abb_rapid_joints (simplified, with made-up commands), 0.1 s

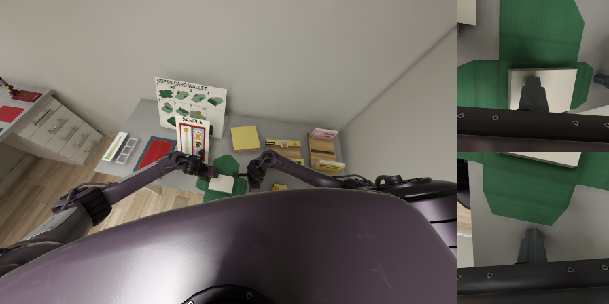R joints 9 36 -48 88 -59 -51 -160, 309 -178 12, -5 1 -100, 99 -13 -5, 0. L joints 37 25 -80 74 -43 -14 -85, 393 -3 35, -1 -46 -89, -36 -83 43, 0. Torso joints 931. Base. Camera 115 -13 823, 46 -10 -88, -20 -98 0
T_ROB_R: MoveAbsJ [9.0,35.8,-47.8,87.7,-59.4,-51.0,-159.7], v10, fine, tool0;
T_ROB_R: g_MoveTo 0.0;
T_ROB_L: MoveAbsJ [37.4,25.4,-80.1,73.6,-43.3,-14.4,-85.5], v10, fine, tool0;
T_ROB_L: g_MoveTo 0.0;
Set_torso [930.8];
Set_base [0.0,0.0,0.0];

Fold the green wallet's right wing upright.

T_ROB_R: MoveAbsJ [9.4,35.9,-48.3,87.6,-59.5,-50.7,-159.3], v20, fine, tool0;
T_ROB_R: g_MoveTo 0.1;
T_ROB_L: MoveAbsJ [37.2,24.9,-80.4,72.5,-42.7,-14.3,-86.1], v50, fine, tool0;
T_ROB_L: g_MoveTo 0.4;
Set_torso [929.7];
Set_base [0.1,-0.2,0.0];
